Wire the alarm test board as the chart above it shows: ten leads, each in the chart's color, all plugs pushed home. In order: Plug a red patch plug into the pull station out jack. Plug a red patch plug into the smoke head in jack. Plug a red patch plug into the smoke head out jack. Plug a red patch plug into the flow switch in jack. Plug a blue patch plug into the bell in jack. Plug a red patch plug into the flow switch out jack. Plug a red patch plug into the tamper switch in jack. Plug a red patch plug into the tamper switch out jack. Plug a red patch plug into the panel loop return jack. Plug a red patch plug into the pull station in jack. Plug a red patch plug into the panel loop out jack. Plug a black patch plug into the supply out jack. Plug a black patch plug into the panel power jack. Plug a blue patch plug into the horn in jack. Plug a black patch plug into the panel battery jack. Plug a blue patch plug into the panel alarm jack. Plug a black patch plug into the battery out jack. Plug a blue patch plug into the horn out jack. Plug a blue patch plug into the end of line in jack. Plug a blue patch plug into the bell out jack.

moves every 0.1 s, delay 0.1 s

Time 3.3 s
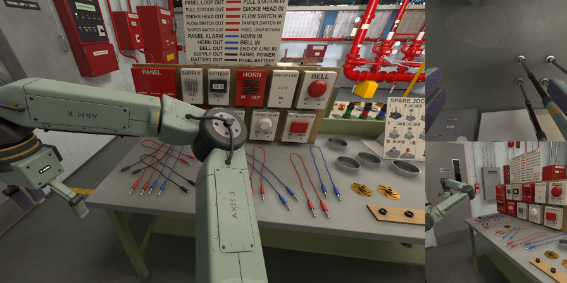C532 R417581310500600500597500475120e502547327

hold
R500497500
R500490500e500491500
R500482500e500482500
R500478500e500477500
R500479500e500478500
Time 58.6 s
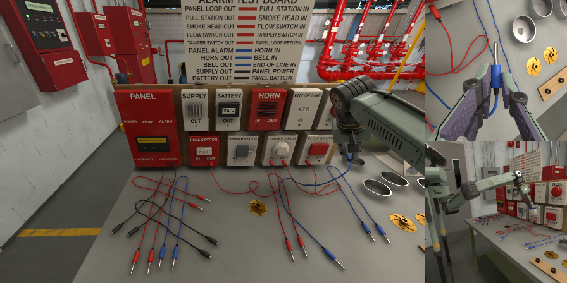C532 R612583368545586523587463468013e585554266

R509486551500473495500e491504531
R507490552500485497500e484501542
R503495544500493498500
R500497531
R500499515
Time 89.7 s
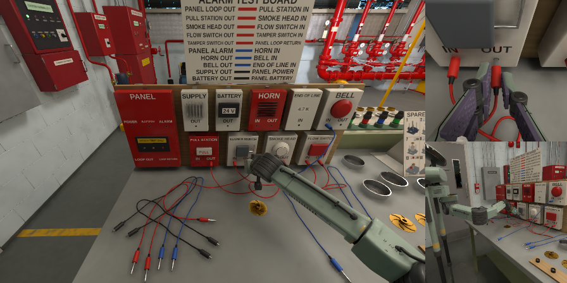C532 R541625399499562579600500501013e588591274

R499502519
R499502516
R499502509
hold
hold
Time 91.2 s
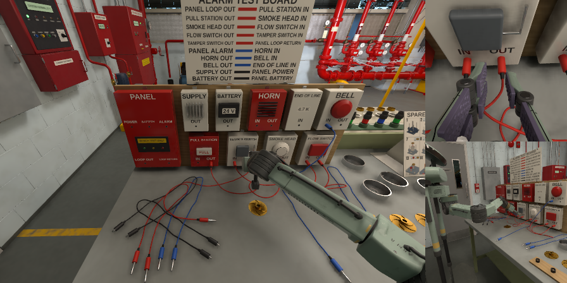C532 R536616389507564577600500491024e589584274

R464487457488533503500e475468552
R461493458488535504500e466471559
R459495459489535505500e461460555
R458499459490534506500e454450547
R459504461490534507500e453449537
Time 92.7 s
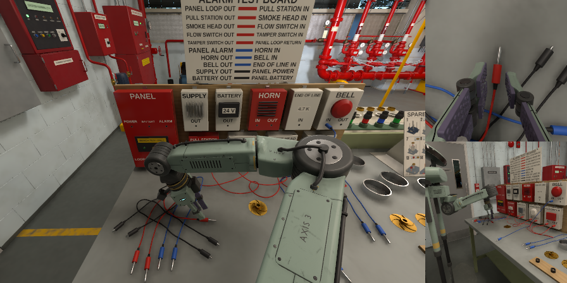C532 R489629344538592503508500400024e551556316

R500500500
R501502500
R502508500
R503515501500500501500
R503519501
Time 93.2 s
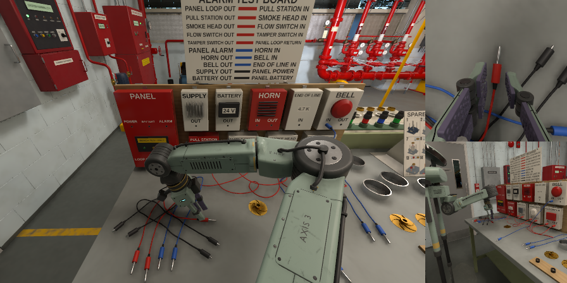C532 R489630344538593503508500400024e552557316

R501518500
R500512500
R500507500
R500503500
hold
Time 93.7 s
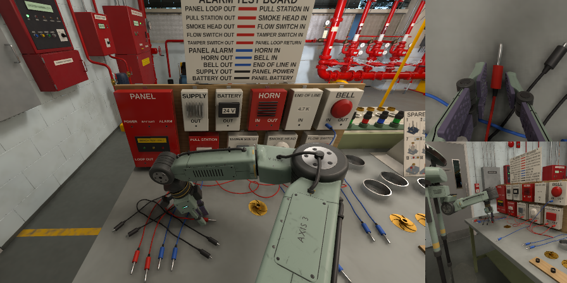C532 R490637344537593503508500400024e552562317

R500503500499500500476
hold
hold
hold
hold
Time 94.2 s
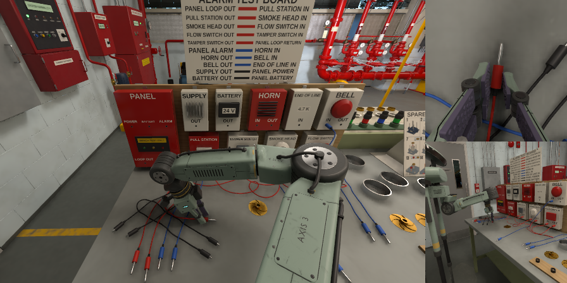C532 R490637344537593503508500400014e552562317

hold
hold
hold
R502489499
R503475501499498500500e502484493
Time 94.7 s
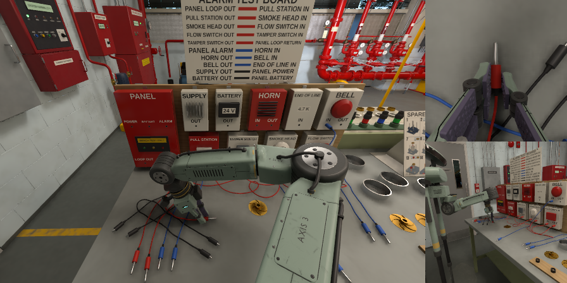C532 R490637344537593503508500400013e552562317

R499458506500490500500
R492450511500480499500
R480457515500467499500
R470469519500458500500e489490503
R461484522500454500500e485498509
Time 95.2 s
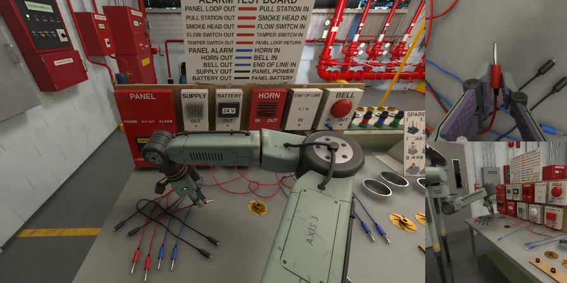C532 R487618348535593512534500406013e552553314

R455494525501454500500e483505513
R451503529501454500500e482513516
R452508533501456501500e482518516
R455514539500460501500e485520515
R459518546501463501500e484523515
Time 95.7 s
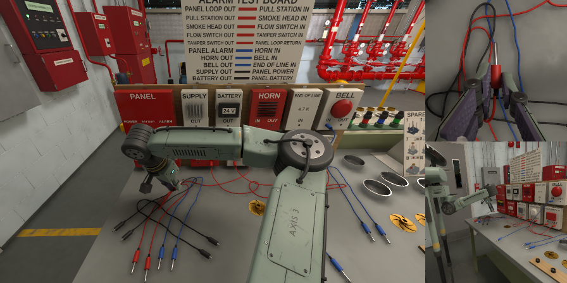C532 R462616364513593534594499467013e541558322

R469520552501474501500e481523515
R478520553501485501500e479522514
R488515544501494501500e483515510
R495511533e487511507
R499505517e494505503
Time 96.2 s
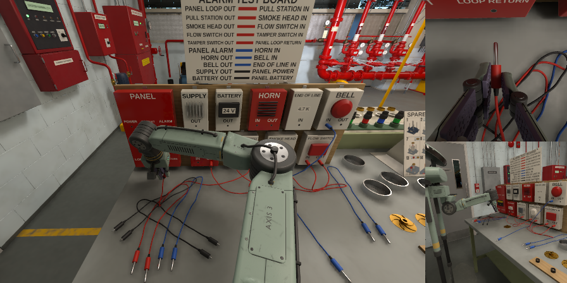C532 R450624387501593536600499499013e532566328

R501503506
hold
hold
hold
R500500505
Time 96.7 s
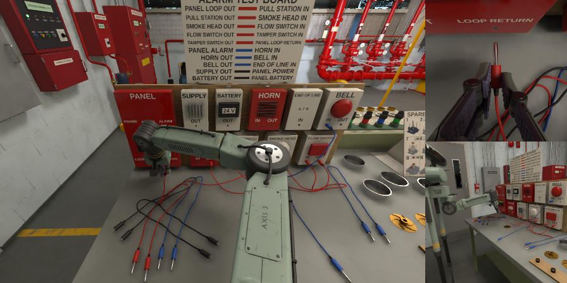C532 R450625391500593537600500499013e531568329

R500500509
R499500511
R499500510
R499500509503499500500
R500500507507499500500
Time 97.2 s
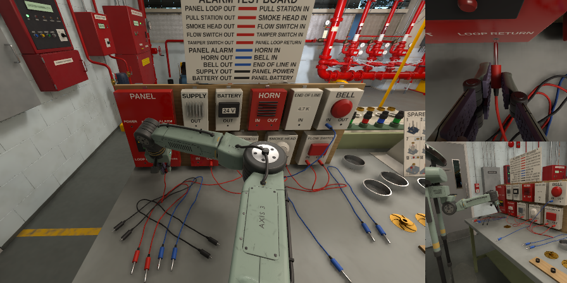C532 R449625395500593537600500499013e529569330

R500500505514499500500
R500499503521499501500e514493494
R500500500524499501500
R501500500523499501500
R500501500521499500500
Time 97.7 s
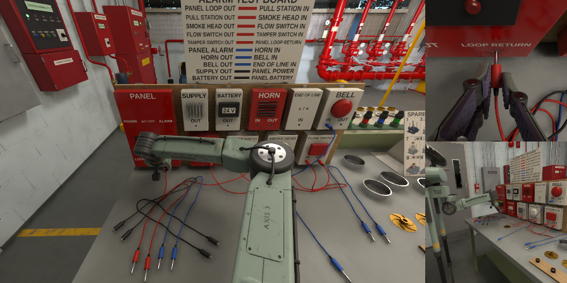C532 R450625397500580560600500501013e534567328

R500501501519500500500e504501499
R501500506512500501500
R501500512
R501500516
R501500518
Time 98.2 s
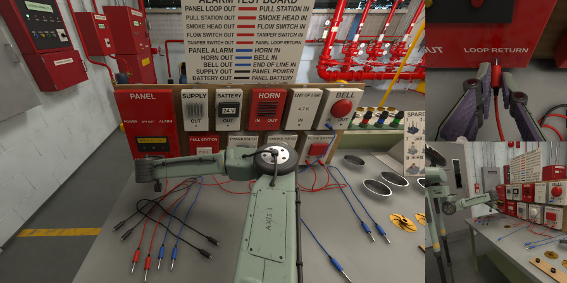C532 R450626398498562579600500502013e536568327

R501501516
hold
hold
hold
R500501503501501499511
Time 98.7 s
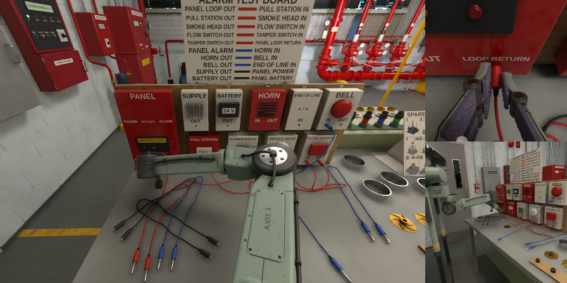C532 R450626401498562578600500502013e535569328

R499501501
R499501499500500500500
R500499496
R501492489e504491497
R501484478500498500500
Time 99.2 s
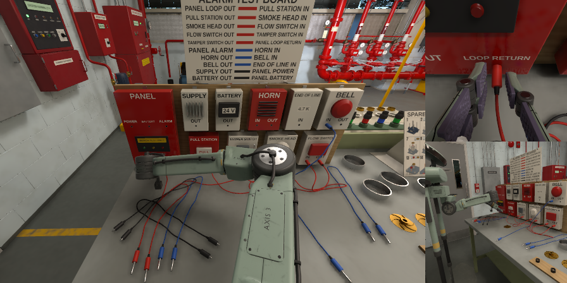C532 R449625399499562579600500501024e536568327

R502477464498489499500
R503476454496478499500e543480474
R504480453494466498500e555480463
R504486458493458497500e556484457
R503490465494459497500e545485460
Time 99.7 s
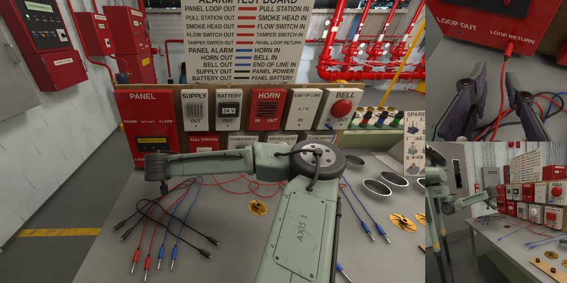C532 R451615380473567570593499537024e551560318

R502492469495463498500e529480466
R501494472495466497500e518483475
R502495473496466496500e516500484
R501496473497465496500e515523495
R500497470497462496500e512541505
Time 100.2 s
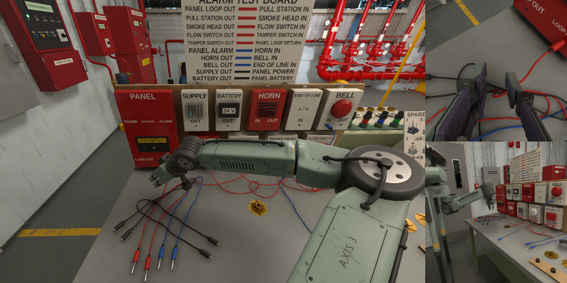C532 R452612363442575531546499589024e567556302

R500498465497458495500e503544513
R500499461498454494500e494537518
R499501459500452493500e484528523
R499503460501452493500e478518525
R499505459502451492500e472511527
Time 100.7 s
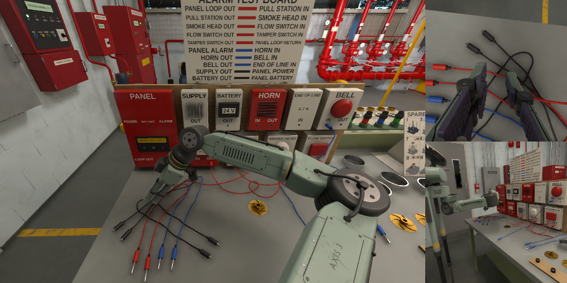C532 R452611345443581488478499598024e566571308

R500507461503451493500e468507527
R500509463504451494500e467504525
R500510464505450495500e465503524
R500511466506451496500e464502522
R500515468507452497500e466502519
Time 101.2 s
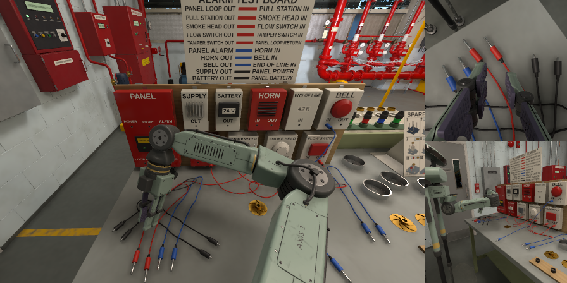C532 R452616324482589458407499538024e548575323

R501520468507454498500e469505516
R501524471505463499500e478506511
R501526480503479499500e489509506
R501521490501493500500
R500511496500498500500
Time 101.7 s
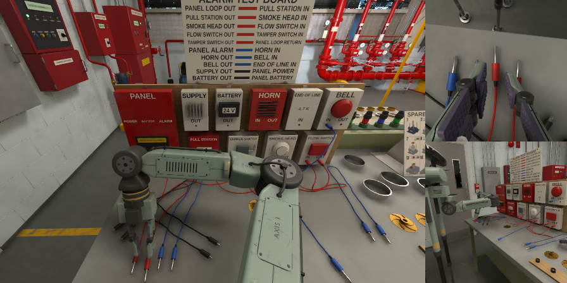C532 R452628312506592462401500486024e539579328

hold
R500500500
hold
R501505500
R501515500499501501500
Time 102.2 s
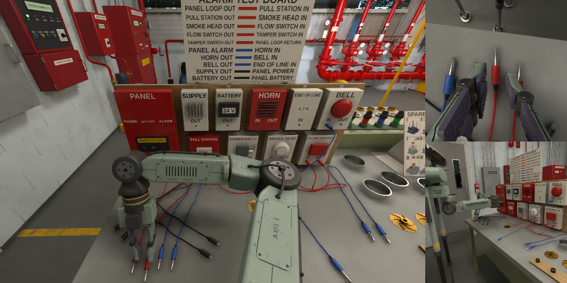C532 R452629312506592462401500486024e539579328

R501520500
R501518500
R500512500
R500507500
R500504500
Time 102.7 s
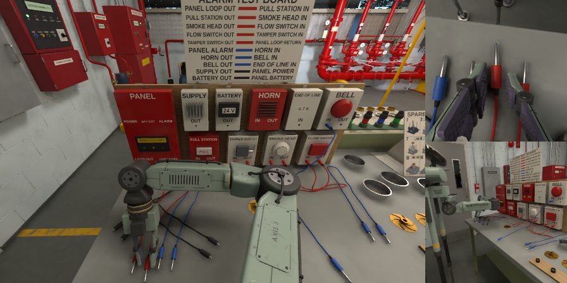C532 R453637312505592461401499486024e540585327

R500503500500501500476
Re500497500
hold
hold
hold
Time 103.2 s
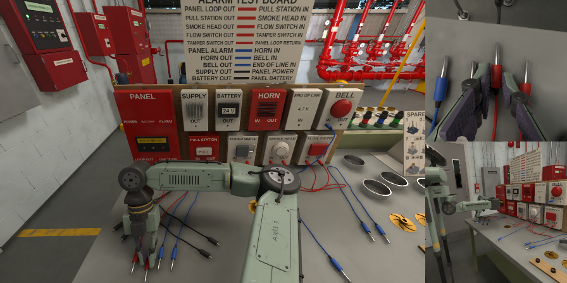C532 R453637312505592461401500487014e540584327

hold
hold
hold
R500490498
R501476497500501500500
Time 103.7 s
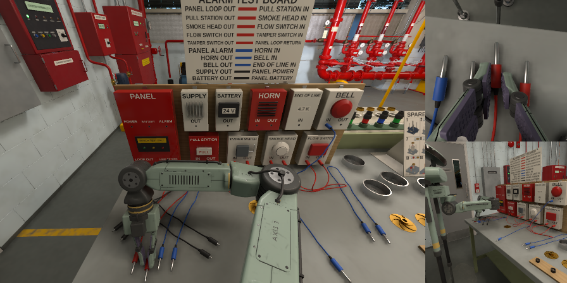C532 R453636312505592461401500487013e540584327

R504458500500508500500e509477495
R506450505500518500500e517472490
R507455511500531500500e529474483
R508468515499541500500e534480478
R509477519499547500500e538482473
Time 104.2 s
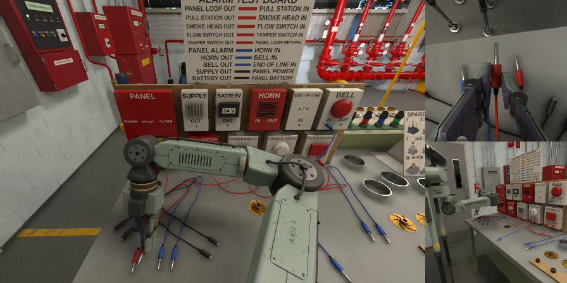C532 R455616314492592463402500520013e547574323

R511483521500548500500e537482470
R511489523500547500500e534483469
R512492525500547500500e530481468
R514495528500548500500e526479467
R515497530501548499500e521476468
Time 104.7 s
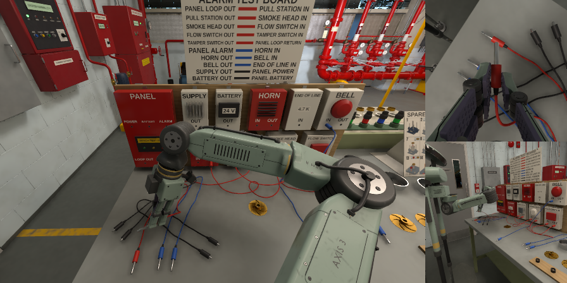C532 R462609328465592485460500592013e567562304

R515501531500547499500e514474472
R516503533500547500500e510482478
R516505534500546500500e508495488
R517506536500547500500e503500495
R517508537500547499500e499502503
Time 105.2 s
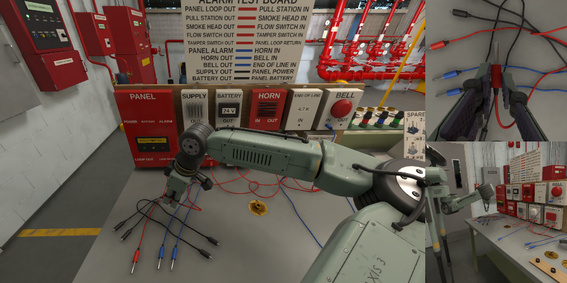C532 R470610343465593512534501594013e572555295

R517510538501547499500e494500508
R515511540501547499500e489503516
R515513541500546499500e483498519
R515515546500544500500e480507525
R515516551500539500500e478512528
